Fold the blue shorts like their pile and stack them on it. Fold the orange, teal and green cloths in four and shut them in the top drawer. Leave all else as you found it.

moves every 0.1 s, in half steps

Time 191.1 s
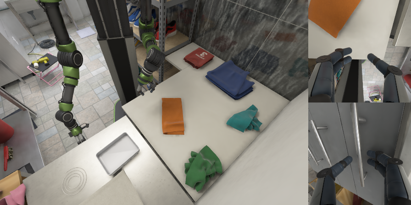C555 R381729328554547430529412463034t500474645i512525646m488525647e370633427 L479673396500600500418500443037t500527646i512474647m488474646e478631490

R507506491
hold
hold
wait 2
Rt500504500i500496500m500495500
hold
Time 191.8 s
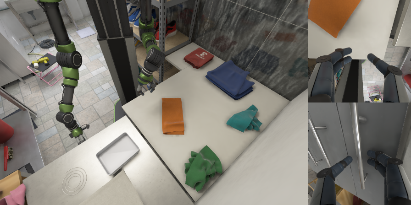C555 R382730327554547430529412463033t500475645i512525646m488525647e370633424 L479673396500600500418500443037t500527646i512474647m488474646e478631490

Ri500496500m500495500
Rt500504500i500496500m500495500
Rt500504500i500496500m500495500
Rt500504500i500496500m500495500
Rt500504501i500496501m500495500
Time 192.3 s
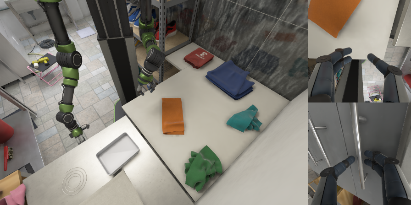C555 R382730327554547430529412463020t500481645i512519646m488517647e370633424 L479673396500600500418500443037t500527646i512474647m488474646e478631490

Rt500504501i500496501m500495500
Rt500504500i500495500m500495500
Rt500506500i500494500m500494500
Rt500506500i500494500m500494500
Rt500505500i500494500m500494500
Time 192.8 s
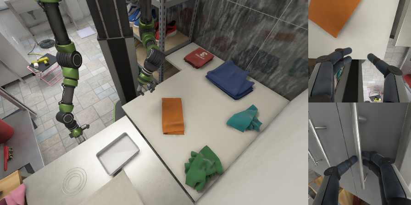C555 R382730327554547430529412463006t500488646i512512647m488510647e370633424 L479673396500600500418500443037t500527646i512474647m488474646e478631490

Rt500506500i500494500m500494500
Rt500506499i500494499m500499499
Rt500509496i500493497m500492496
Rt500517490i500487493m500485492
Rt500523485i500482490m500479489
